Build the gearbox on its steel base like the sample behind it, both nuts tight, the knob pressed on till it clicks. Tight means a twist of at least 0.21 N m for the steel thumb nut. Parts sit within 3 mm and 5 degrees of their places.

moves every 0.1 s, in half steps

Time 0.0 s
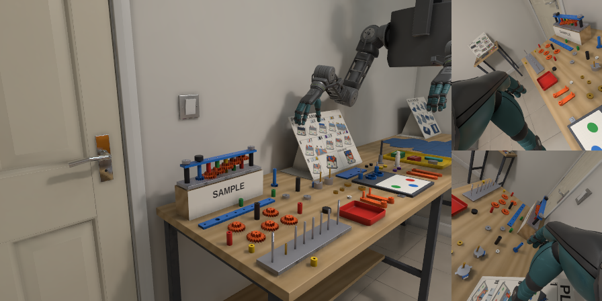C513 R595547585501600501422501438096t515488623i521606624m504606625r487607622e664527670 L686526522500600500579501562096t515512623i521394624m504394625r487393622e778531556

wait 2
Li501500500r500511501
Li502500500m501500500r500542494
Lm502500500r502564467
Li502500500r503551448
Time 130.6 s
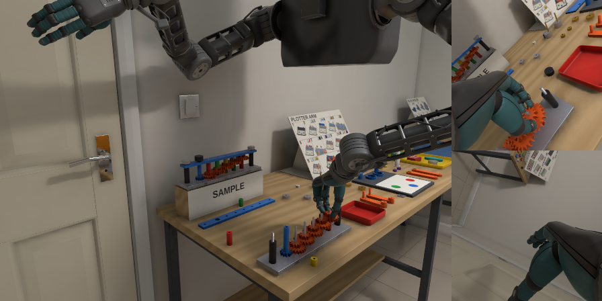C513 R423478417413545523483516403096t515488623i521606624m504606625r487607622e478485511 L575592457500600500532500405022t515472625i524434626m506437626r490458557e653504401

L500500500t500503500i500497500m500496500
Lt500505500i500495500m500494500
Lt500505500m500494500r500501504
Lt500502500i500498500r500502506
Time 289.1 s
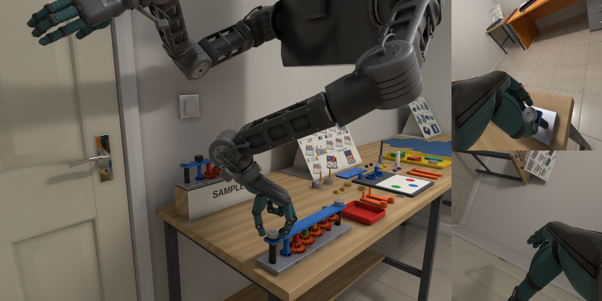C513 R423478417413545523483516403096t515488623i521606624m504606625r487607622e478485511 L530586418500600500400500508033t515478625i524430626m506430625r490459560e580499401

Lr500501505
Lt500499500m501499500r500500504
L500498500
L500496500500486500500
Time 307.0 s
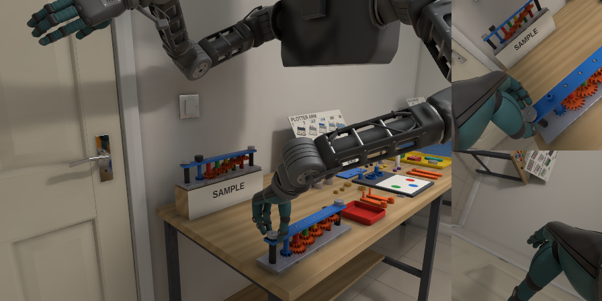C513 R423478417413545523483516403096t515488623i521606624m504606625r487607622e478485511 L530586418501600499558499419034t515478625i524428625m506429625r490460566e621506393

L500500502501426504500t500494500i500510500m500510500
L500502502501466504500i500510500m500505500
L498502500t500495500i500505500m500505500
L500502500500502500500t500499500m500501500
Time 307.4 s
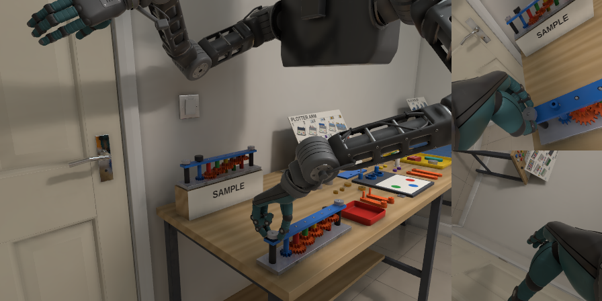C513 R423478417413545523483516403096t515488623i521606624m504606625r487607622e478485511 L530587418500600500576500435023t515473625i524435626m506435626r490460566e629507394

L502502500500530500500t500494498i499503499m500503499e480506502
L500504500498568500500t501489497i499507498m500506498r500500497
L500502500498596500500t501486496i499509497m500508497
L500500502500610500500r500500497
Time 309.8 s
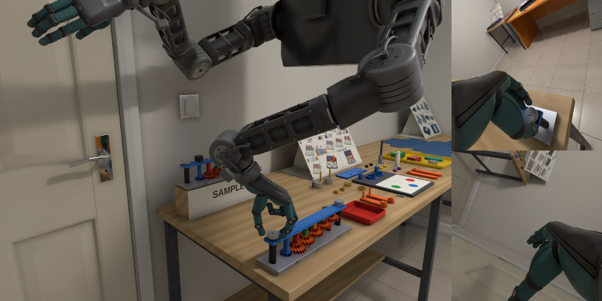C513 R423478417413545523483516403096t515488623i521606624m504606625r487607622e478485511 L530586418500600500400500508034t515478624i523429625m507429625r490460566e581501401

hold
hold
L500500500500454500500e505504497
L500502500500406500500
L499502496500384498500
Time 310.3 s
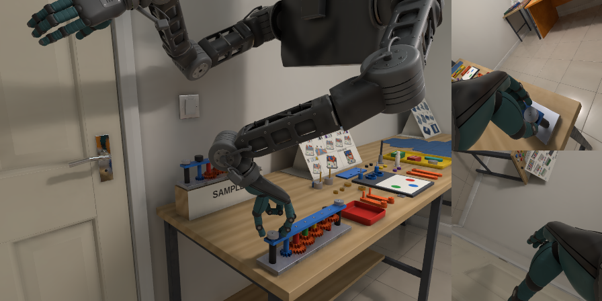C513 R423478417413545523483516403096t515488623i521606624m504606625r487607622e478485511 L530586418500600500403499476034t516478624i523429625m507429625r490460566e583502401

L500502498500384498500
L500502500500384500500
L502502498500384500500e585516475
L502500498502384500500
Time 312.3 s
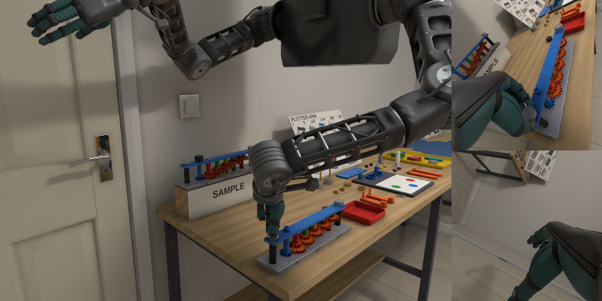C513 R423478417413544523483516403096t515488623i521606624m504606625r487607622e478485511 L530587418499600500477500403021t515471624i524435625m507435625r490460561e603508397

L501498504500616498500t501487496i499507498m499505498r500499497e399470514
L500498502498616500500
L500498502498616500500r500499497
L500498502498618500500i499506499
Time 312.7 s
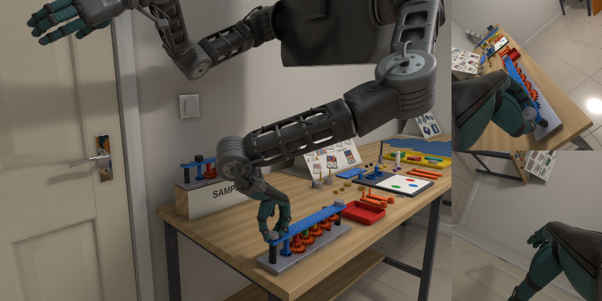C513 R423478417413544523483516403096t515488623i521606624m504606625r487607622e478485511 L530587418499600500413499451021t515472624i524436625m506436624r490459558e586503400

L500498502500616500500t501488497i499505499r500499498e457476508
L500498502500584498500t500495499i500503500m500502500r500499500
L500498502498538500500t500501500i500500499m500499500r500500501
Lt499503500i500498500m500497500
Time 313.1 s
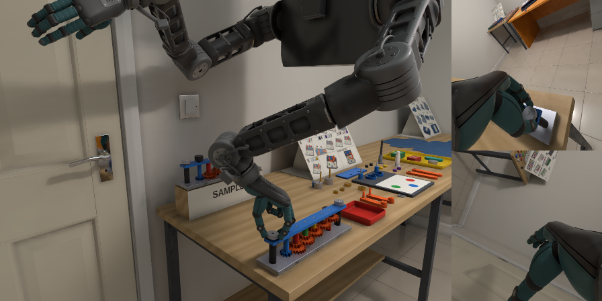C513 R423478417413545523483516403096t515488623i521606624m504606625r487607622e478485511 L530587418500600500400500508022t516473624i524435626m505436625r490458557e580500402

L500498500500500500500t499504500i500496500m500495500r500501501
Li500496500
L500500500500500500500t500502500m500497500r500501502
Lt500502500i500498500m500498500r500501504
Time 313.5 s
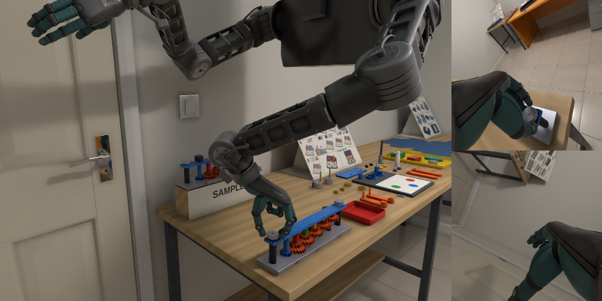C513 R423478417413545523483516403096t515488623i521606624m504606625r487607622e478485511 L530586418500600500400500508030t515476624i524431625m506431625r490459558e580500401

Li500498500m501498500r500501506
L500498500r500500505
L500496500500498500500r500500504
L500496500500466500500
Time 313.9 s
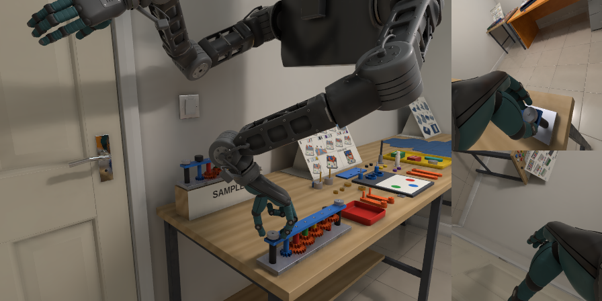C513 R423478417413545523483516403096t515488623i521606624m504606625r487607622e478485511 L530586418500600500400500507033t515477624i524429625m506429625r490460565e580500401

L500500500500422500500
L502502498500394500500
L502502500500384500500
L500502500502384500500e563516478
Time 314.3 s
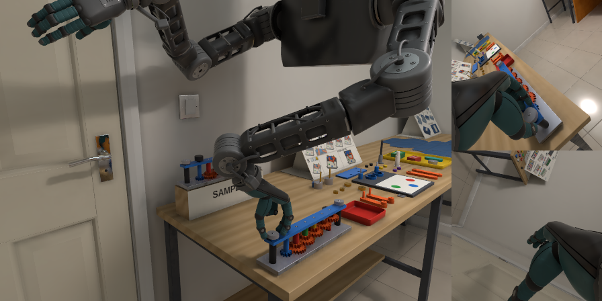C513 R423478417413545523483516403096t515488623i521606624m504606625r487607622e478485511 L530586418500600499417499444034t515477624i524429625m507429625r490460566e587504400

L500502498502384500500
L500500498500384500500
L502500500500384500500
L502500500500384502500
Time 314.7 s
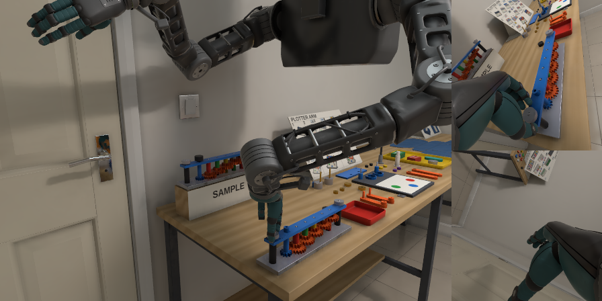C513 R423478417413545523483516403096t515488623i521606624m504606625r487607622e478485511 L530586418501600499486499401034t515477624i524429625m507429625r490460566e604507395

L500500498500384502500e610502486
L500500498500386502500
L500500500500388502500t500499500i500501500e597502505
L501500504500418502500t500493500i500507500m500507500e573512516
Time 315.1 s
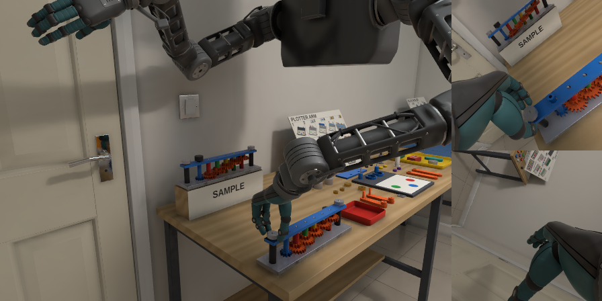C513 R423478417413545523483516403096t515488623i521606624m504606625r487607622e477485511 L530586418501600500564499423033t515477624i524429625m507429625r490460566e625507394

L501504504500460502500t500495500i500502500m500502500
Lt500496500i500504500m500504500
L500502498498500502500t500501500i500505500m500504500
L500502502498528502500i500505500
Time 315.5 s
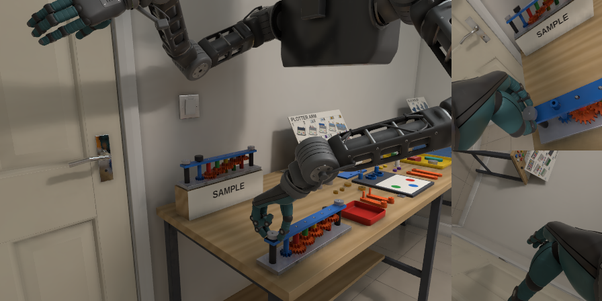C513 R423478417413545523483516403096t515488623i521606624m504606625r487607622e478485511 L529587418500600500576500435024t515473624i524434626m507434625r490460566e630509396

L500502502500568500500i500499500m500505500
L500500500500598498500t500495499i499502499m500501499e416494490
L500498500500612500500t501489498i499505498m500503498r500500498
L502500502500616500500t501487497i499507498m500504498r500500497
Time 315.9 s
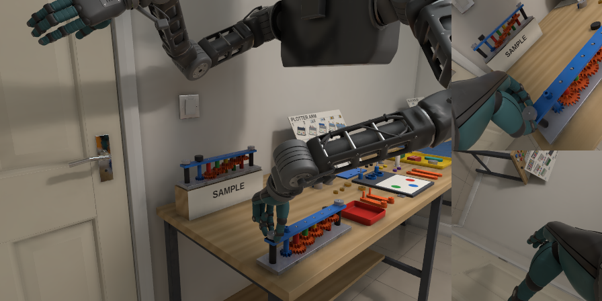C513 R423478417413544523483516403096t515488623i521606624m504606625r487607622e478485511 L529587418500600499525499403022t515472624i524434625m506435625r490460565e615508395

L503500503500616500500t501492498i499506498m500504498
L503500503500618498500i499505499r500500497
L502498502500618498500r500500497e397476517
L502498502500616498500t501491498m500503499
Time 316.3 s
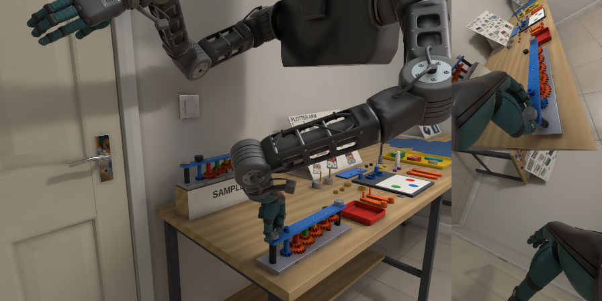C513 R423478417413544523483516403096t515488623i521606624m504606625r487607622e478485511 L529587418499600500445500417022t515473624i523435625m506437624r490460561e594505398

L502498500500616500500t501489497r500499497
L500498500500616500500t500491498e440476517
L500498500498616500500t500490498r500499497
L500498500498596500500t500495499i500503500m500502500r500500499
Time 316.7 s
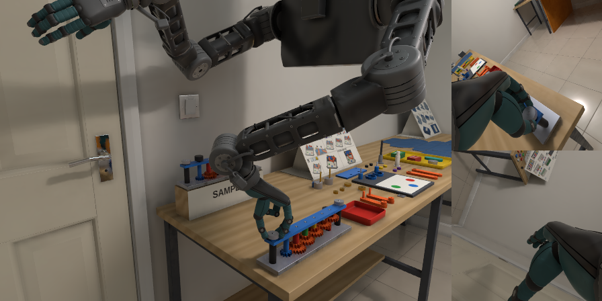C513 R423478417413544523483516403096t515488623i521606624m504606625r487607622e478485511 L530587418500600500401500485022t515472624i523435625m506436625r490459558e581501401

L500496500500552500500t501500500i500501500m500501500r500501501
Lt500503500i500499500m500498500r500501502
Lt500504500i500496500m500496500
Lt500504500m500496500
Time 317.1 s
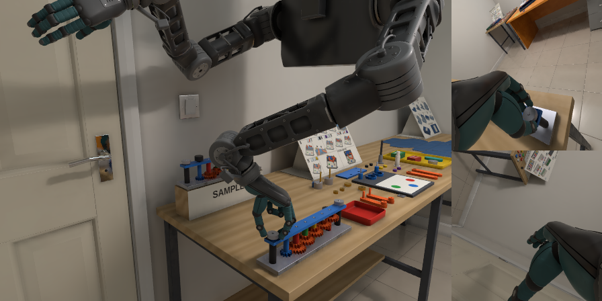C513 R423478417413545523483516403096t515488623i521606624m504606625r487607622e478485511 L530586418500600500400500508026t515475624i524433626m506434625r490460559e580500401

Li500496500m500496500r500500501
Lm500497500r500500503
Lr500500505
Lm500498500r500500505
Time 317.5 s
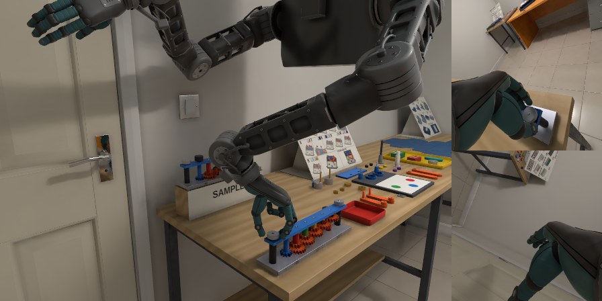C513 R423478417413545523483516403096t515488623i521606624m504606625r487607622e478485511 L530586418500600500400500508033t515477624i524429626m506430625r490460562e580500401

hold
hold
L500498500r500500501
L500496500
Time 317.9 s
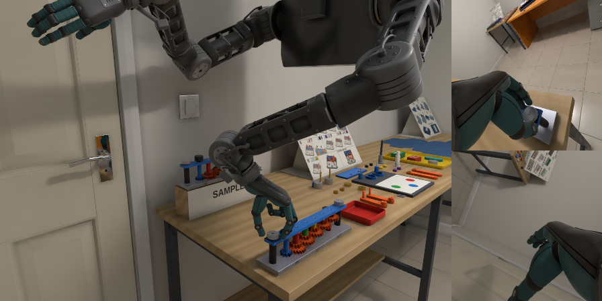C513 R423478417413545523483516403096t515488623i521606624m504606625r487607622e478485511 L530586418500600500400500508034t515478624i524429626m506429625r490460566e580500401

hold
hold
hold
L502500500500458500500
L502500500500414500500
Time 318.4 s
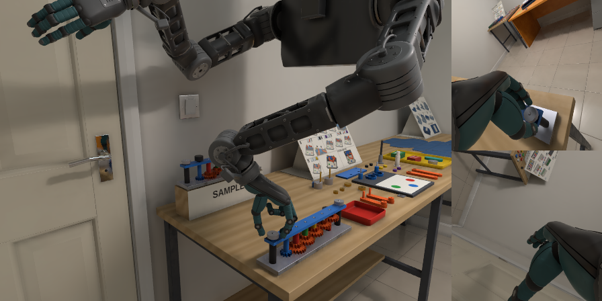C513 R423478417413545523483516403096t515488623i521606624m504606625r487607622e478485511 L529586418500600500400500498034t515478624i524429626m506429625r490460566e581500401

L502502498500394498500
L500502500500394498500e544514486
L500502500500394500500
L502500498500394500500
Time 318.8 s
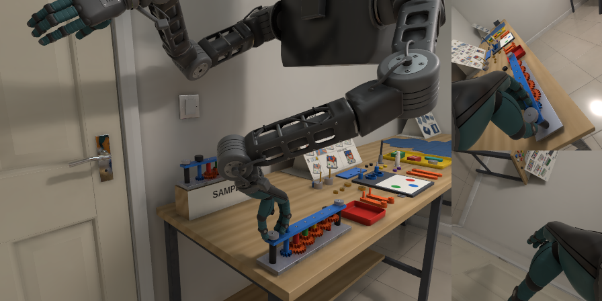C513 R423478417413545523483516403096t515488623i521606624m504606625r487607622e477485511 L530586418500600499429500429034t515478624i524429626m506429625r490460566e590504399

L502500498502394500500
L500502498500394502500e591510476
L500502498500394502500
L502500500500394502500
